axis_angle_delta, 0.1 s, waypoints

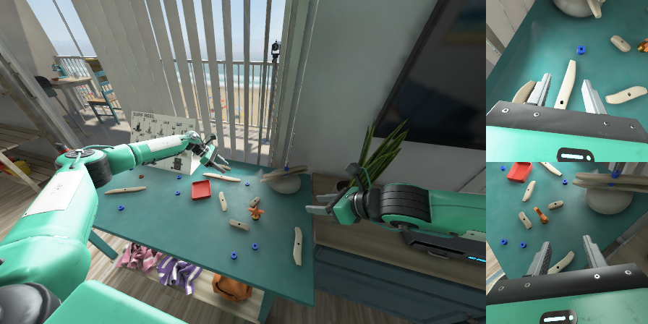R 540 -95 185, 40 61 -69, 84 -54 0, 52. L 740 305 81, 13 -71 -70, -98 -19 0, 52. Base. Head 17 36. Camera 166 26 601, 76 24 -61, 29 -96 -1

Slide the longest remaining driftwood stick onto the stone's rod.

right position: 0.0 0.0 0.0; rotation: 0.40 0.28 -0.87 0.4
left position: -0.4 2.4 -0.6; rotation: 0.23 0.19 0.96 0.8
base: 0.0 0.0 0.0
head: -0.5 0.0
